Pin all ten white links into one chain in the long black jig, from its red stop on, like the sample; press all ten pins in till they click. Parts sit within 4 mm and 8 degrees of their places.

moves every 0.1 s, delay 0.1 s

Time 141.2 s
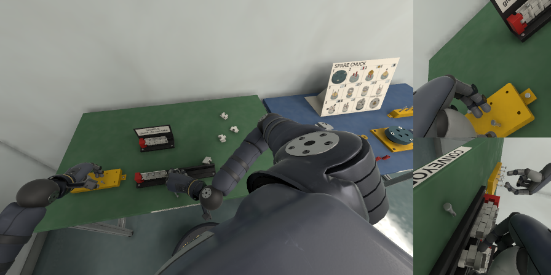C553 R471649315478556580403498475019t515523625i515570626m507544567r490542560l478541554e559598337 L394645306496600501516502401026t515474625i524433625m506433625r490459566l479461559e388599202 E461554

R504508499494478496500m500499505r500498503l500499504e518469513
R503508498494480496500r500500502l500500502e513473510
R497505498496487498500m500500504r500500502l500500502e503485506
R491502499t501500500
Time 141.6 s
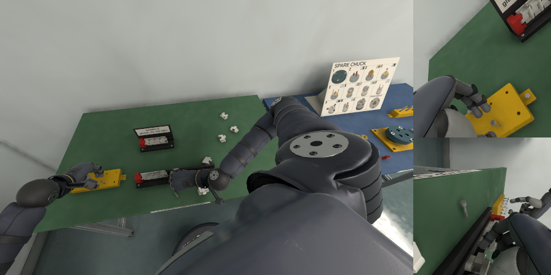C553 R471653314459564565416500446024t514520624i515575626m507543572r490540564l478539558e567585343 L394645306495600501516502401026t515474625i524433625m506433625r490459566l479461559e388599202 E461554

R487501499i500499500
R487500498l500500501
R487500498
R488500498
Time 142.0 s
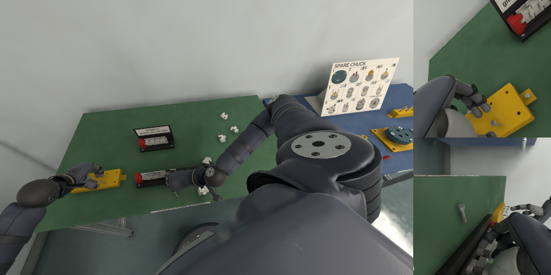C553 R467654313456565562418500443024t516520624i515574626m507544574r490540566l479539559e563586344 L394646306495600501516502401026t515474625i524433625m506433625r490459566l479461559e388599202 E461554

R490500499t499500500
R493499499
R495499499
hold
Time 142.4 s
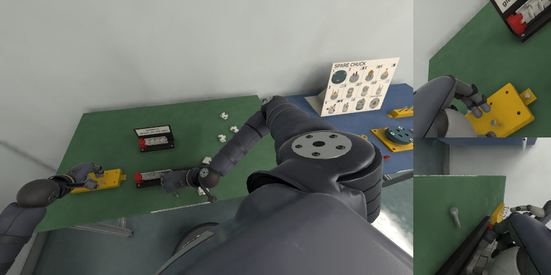C553 R463654313456565562418500443024t516520624i515574626m507544574r490540566l478539560e559587344 L394646306495600501516502401026t515474625i524433625m506433625r490459566l479461559e388599202 E461554

R503500501
R509498502
R513492499
R514486496t498499500
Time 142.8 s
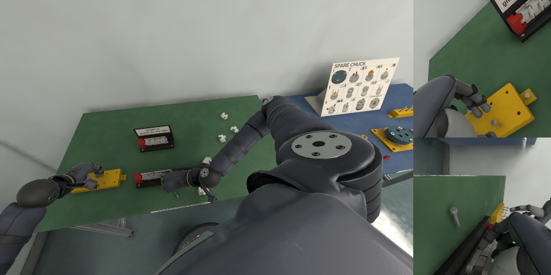C553 R464653313456565563418500443024t516520624i515574626m507544574r490540566l478539560e560587344 L394646306496600501516502401026t515474625i524433625m506433625r490459566l479461559e388599202 E461554

R509489497t500499500
hold
R500500500
hold
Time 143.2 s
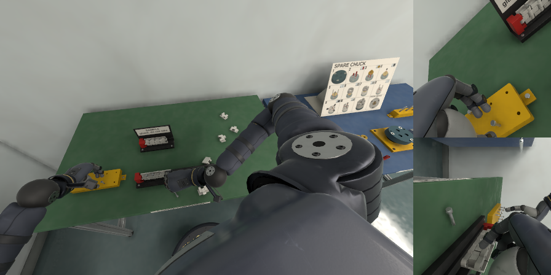C553 R468649312456565562418500443024t515519624i515574626m507544574r490540566l478539560e564585344 L394645306495600501516502401026t515474625i524433625m506433625r490459566l479461559e388599202 E461554

R501499500t500501500
R506491499499501499500e502492503
R509483502498502498500
R503478515495506495500
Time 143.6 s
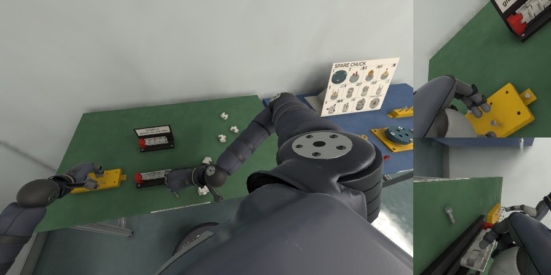C553 R469648312457565562418500443024t515520624i515574626m507544574r490540566l478539560e565583344 L394646306495600501516502401026t515474625i524433625m506433625r490459566l479461559e388599202 E461554

R496477528490510491500
R499481530486513489500
R508487526483515488500
R517491519481516487500
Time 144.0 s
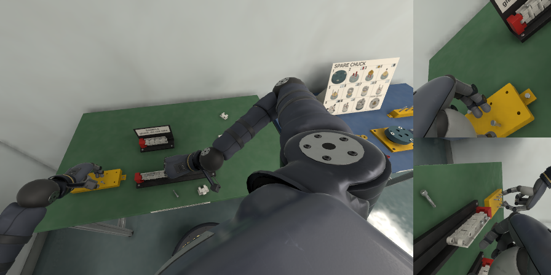C553 R470640321473577557411503454024t515520624i515574626m507544574r490540566l478539560e565572348 L394646306495600501516502401026t515474625i524433625m506433625r490459566l479461559e388599202 E461554

R523493514481517488500e511473502
R527495508481517489500
R527496505480516490500
R524498508479516492500
